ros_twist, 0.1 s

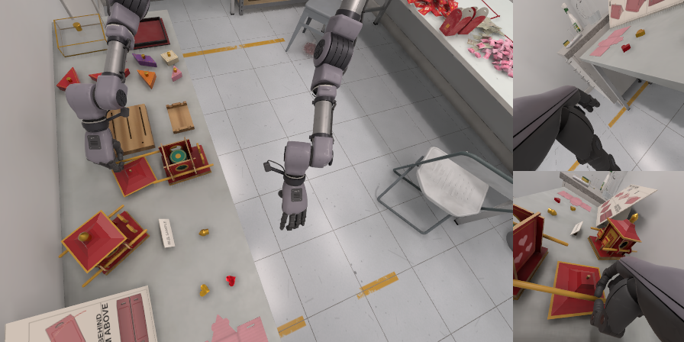R 425 -539 845, -2 8 -100, 100 -6 -3, 0, tips 15 36 108, 21 52 109, 5 45 63, -12 42 56, -27 38 55. L 609 -14 814, 0 0 -100, -100 0 0, 96, tips 15 12 123, 26 -105 124, 5 -106 125, -16 -106 122, -40 -102 103. Base. Camera 806 -202 1570, -41 13 -90, 10 99 10

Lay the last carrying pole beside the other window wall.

right_twist: {linear: {x: -0.012, y: 0.043, z: 0.002}, angular: {x: 0.00, y: 0.00, z: 0.00}}
right_gripper: {position: 0.000}
right_thumb: {thumb_x: 0.000, thumb_y: 0.000, thumb_z: 0.000}
right_index: {index_x: 0.000, index_y: 0.000, index_z: 0.000}
right_middle: {middle_x: 0.000, middle_y: 0.000, middle_z: 0.000}
right_ring: {ring_x: 0.000, ring_y: 0.000, ring_z: 0.000}
right_little: {little_x: 0.000, little_y: 0.000, little_z: 0.000}
left_twist: {linear: {x: 0.000, y: 0.000, z: 0.000}, angular: {x: 0.00, y: 0.00, z: 0.00}}
left_gripper: {position: 0.096}
left_thumb: {thumb_x: 0.000, thumb_y: 0.000, thumb_z: 0.000}
left_index: {index_x: 0.000, index_y: 0.000, index_z: 0.000}
left_middle: {middle_x: 0.000, middle_y: 0.000, middle_z: 0.000}
left_ring: {ring_x: 0.000, ring_y: 0.000, ring_z: 0.000}
left_little: {little_x: 0.000, little_y: 0.000, little_z: 0.000}
cmd_vel: {linear: {x: 0.000, y: 0.000}, angular: {z: 0.00}}
